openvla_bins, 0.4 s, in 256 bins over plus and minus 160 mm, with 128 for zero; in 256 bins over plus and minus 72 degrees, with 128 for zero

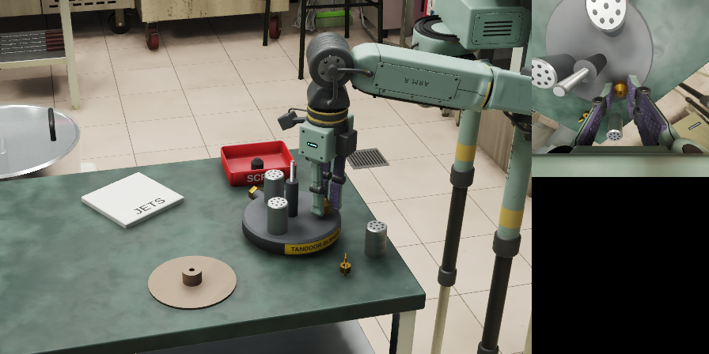R 94 38 1449, -1 87 49, 56 -40 72, 21. Base. Camera 803, 0 -87 -49

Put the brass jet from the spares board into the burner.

128 128 128 128 197 167 0 128 128 128
